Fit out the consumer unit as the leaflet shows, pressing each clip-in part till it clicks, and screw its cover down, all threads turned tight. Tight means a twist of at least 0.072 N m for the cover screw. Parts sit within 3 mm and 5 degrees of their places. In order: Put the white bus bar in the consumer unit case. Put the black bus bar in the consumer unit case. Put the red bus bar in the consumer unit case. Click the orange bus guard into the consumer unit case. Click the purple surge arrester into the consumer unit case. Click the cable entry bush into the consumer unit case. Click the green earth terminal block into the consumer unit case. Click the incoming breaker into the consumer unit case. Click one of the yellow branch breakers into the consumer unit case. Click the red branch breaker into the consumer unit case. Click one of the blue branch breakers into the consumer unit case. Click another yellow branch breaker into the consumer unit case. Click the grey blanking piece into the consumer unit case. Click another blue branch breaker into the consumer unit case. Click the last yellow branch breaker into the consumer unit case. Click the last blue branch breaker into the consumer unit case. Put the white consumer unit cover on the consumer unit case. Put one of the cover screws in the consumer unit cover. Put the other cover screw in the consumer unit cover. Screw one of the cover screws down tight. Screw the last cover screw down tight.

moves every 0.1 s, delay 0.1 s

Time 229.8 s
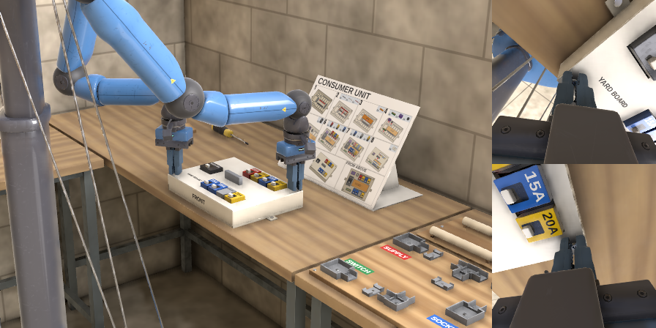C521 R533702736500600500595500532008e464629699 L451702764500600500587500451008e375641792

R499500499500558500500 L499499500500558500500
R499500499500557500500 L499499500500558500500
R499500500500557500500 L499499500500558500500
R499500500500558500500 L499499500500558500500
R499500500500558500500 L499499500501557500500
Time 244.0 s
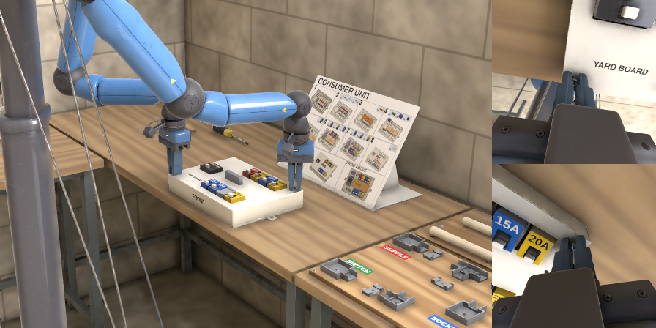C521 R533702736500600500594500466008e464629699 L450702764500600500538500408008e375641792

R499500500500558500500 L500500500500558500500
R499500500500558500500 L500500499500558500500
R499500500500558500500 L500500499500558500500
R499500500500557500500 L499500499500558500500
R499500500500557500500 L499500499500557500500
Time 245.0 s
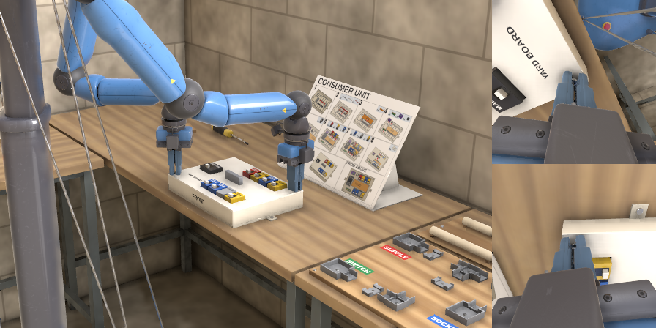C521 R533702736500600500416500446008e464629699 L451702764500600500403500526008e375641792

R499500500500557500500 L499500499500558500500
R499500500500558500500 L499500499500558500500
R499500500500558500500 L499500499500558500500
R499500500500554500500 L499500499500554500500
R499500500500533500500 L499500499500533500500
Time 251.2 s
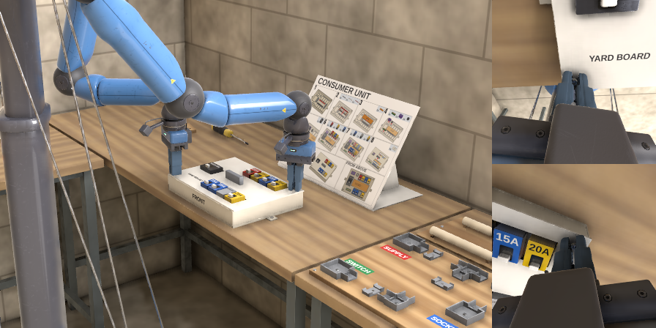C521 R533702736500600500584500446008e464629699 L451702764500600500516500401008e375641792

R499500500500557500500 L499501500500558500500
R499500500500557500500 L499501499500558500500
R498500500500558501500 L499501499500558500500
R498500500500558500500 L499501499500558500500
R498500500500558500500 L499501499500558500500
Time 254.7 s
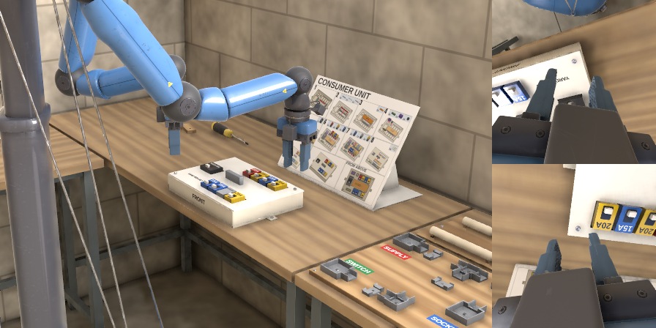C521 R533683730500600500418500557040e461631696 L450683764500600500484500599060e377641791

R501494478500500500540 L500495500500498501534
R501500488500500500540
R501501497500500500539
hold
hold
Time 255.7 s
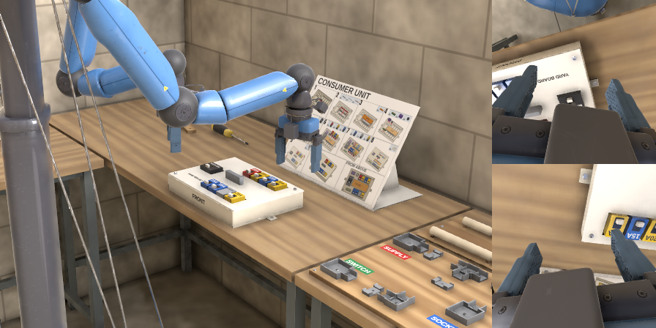C521 R534682724500600500418500557094e461632693 L450682764499600500482500598094e378642791

hold
hold
hold
hold
hold
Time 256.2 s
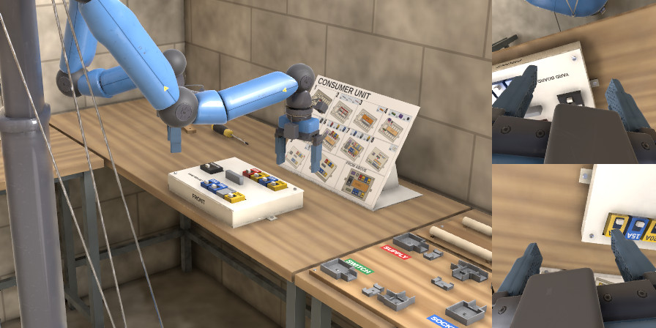C521 R534682724500600500418500557094e461632693 L450682764499600500482500598094e378642791

hold
hold
hold
hold
hold
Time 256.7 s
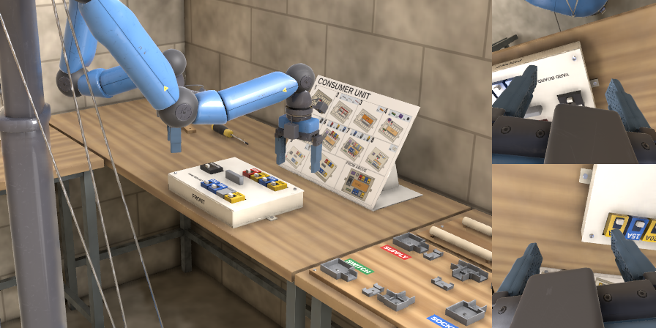C521 R534682724500600500418500557094e461632693 L450682764499600500482500598094e378642791

done
